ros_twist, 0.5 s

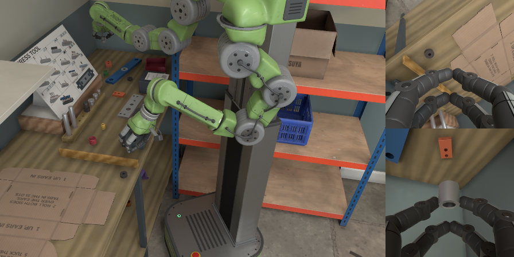R 342 -842 215, -8 -68 -73, 99 -11 0, 22, tips 18 -19 146, 18 19 146, -18 5 145, -18 -6 145. L 398 80 193, 45 -16 -88, 83 44 34, 0, tips 18 10 146, 18 -4 146, -18 -6 146, -18 7 146. Base. Camera 528 1002 985, -29 -73 -62, -94 34 3

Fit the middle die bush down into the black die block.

right_twist: {linear: {x: 0.105, y: 0.214, z: -0.005}, angular: {x: 0.00, y: 0.00, z: 0.00}}
right_gripper: {position: 0.007}
right_thumb: {thumb_x: 0.000, thumb_y: 0.000, thumb_z: 0.000}
right_index: {index_x: 0.000, index_y: 0.000, index_z: 0.000}
right_middle: {middle_x: 0.000, middle_y: 0.000, middle_z: 0.000}
right_ring: {ring_x: 0.000, ring_y: 0.000, ring_z: 0.000}
left_twist: {linear: {x: 0.000, y: 0.000, z: 0.000}, angular: {x: 0.00, y: 0.00, z: 0.00}}
left_gripper: {position: 0.000}
left_thumb: {thumb_x: 0.000, thumb_y: 0.000, thumb_z: 0.000}
left_index: {index_x: 0.000, index_y: 0.000, index_z: 0.000}
left_middle: {middle_x: 0.000, middle_y: 0.000, middle_z: 0.000}
left_ring: {ring_x: 0.000, ring_y: 0.000, ring_z: 0.000}
cmd_vel: {linear: {x: 0.000, y: 0.000}, angular: {z: 0.000}}
